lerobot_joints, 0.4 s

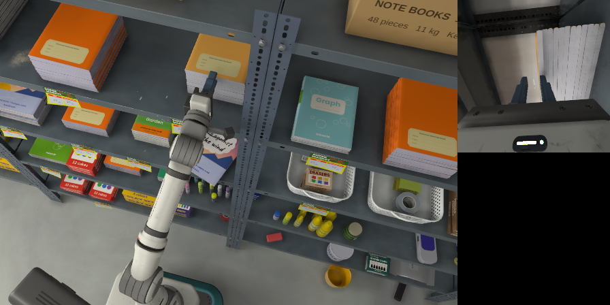R joints 10 -3 61 16 32 76, 595 -56 1503, 100 -2 0, 0 0 -100, 23. Torso joints 306. Camera -23 -230 2345, 44 8 -89, 25 -97 4
{"j1.pos": 9.5, "j2.pos": -2.6, "j3.pos": 61.1, "j4.pos": 16.1, "j5.pos": 32.4, "j6.pos": 76.4, "grip.pos": 21, "t1.pos": 306.0}

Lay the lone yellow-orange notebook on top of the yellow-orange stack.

{"j1.pos": 13.1, "j2.pos": -12.2, "j3.pos": 67.8, "j4.pos": 21.1, "j5.pos": 36.0, "j6.pos": 72.8, "grip.pos": 63, "t1.pos": 306.0}
